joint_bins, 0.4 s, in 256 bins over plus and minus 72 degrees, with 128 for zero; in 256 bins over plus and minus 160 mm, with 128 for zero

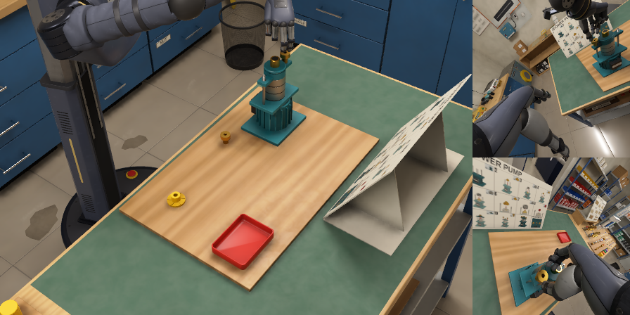R joints 109 -8 -103 59 87 -112 129, 578 19 265, 0 0 -100, 34 -94 0, 29, tips 15 25 125, 24 69 125, 7 69 125, -10 40 66, -22 39 60. L joints 82 87 -45 130 93 -88 34, 392 328 331, 0 0 -100, -99 17 0, 96, tips 15 12 123, 21 -106 124, 4 -106 125, -13 -107 122, -28 -104 102. Torso joints 726. Base. Camera 908 -1399 1261, -23 68 -70, 96 29 -3

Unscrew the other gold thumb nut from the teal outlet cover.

122 129 131 130 121 127 131 70 128 130 128 128 128 128 128 126 128 128 128 128 128 128 128 128 128 128 128 128 128 128 255 128 128 128 128 128 128 128 128 128 128 128 128 128 128 128 128 128 128 128
